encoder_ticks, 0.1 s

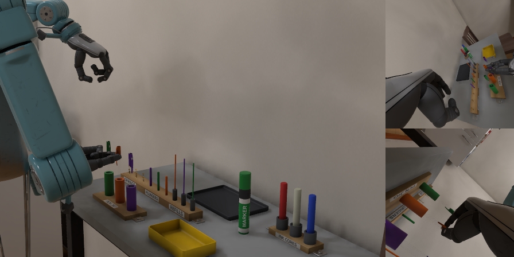R joints 18 20 -83 93 -88 -52 25, 388 12 914, 99 -14 0, 14 99 7, 0, tips 15 37 124, 16 56 126, 6 44 66. L joints 65 67 -70 121 75 -47 4, 437 206 1057, 6 -8 -99, -66 74 -10, 5, tips 18 -32 106, 18 -61 108, 6 -44 74. Torso joints 403. Base. Camera -284 -1341 1384, 54 80 -26, 83 -55 1
2253,2281,1107,3105,1049,1459,2329,0,15,37,124,16,56,126,6,44,66,2792,2815,1253,3422,2904,1510,2097,5,18,-32,106,18,-61,108,6,-44,74,403,0,0,2048

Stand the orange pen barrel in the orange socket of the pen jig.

2239,2298,1113,3153,1072,1459,2293,1,15,34,124,16,58,126,6,44,65,2767,2732,1224,3323,2860,1546,2076,6,18,-32,107,18,-61,108,6,-44,74,403,0,0,2048
